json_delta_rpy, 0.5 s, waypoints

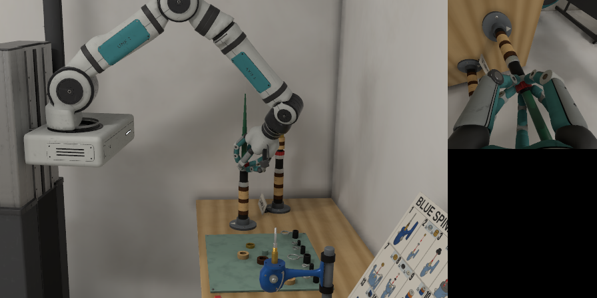R 502 221 197, -48 45 -75, -55 51 66, 26, tips 0 -19 145, 19 -7 146, 14 18 146, -13 17 146, -19 -6 146. Camera 629 -1504 681, -11 96 -25, 99 11 1

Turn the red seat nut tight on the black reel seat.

{"arm": {"position": {"x": -7.6, "y": -2.6, "z": -0.3}, "rotation": {"roll": 0.2, "pitch": 0.3, "yaw": -51.9}, "grip": 0.07, "thumb": {"thumb_x": 0.0, "thumb_y": 7.9, "thumb_z": -3.8}, "index": {"index_x": -11.9, "index_y": 7.3, "index_z": -6.5}, "middle": {"middle_x": -12.6, "middle_y": -10.7, "middle_z": -7.6}, "ring": {"ring_x": 10.4, "ring_y": -14.7, "ring_z": -9.2}, "little": {"little_x": 14.8, "little_y": 4.7, "little_z": -8.0}}}
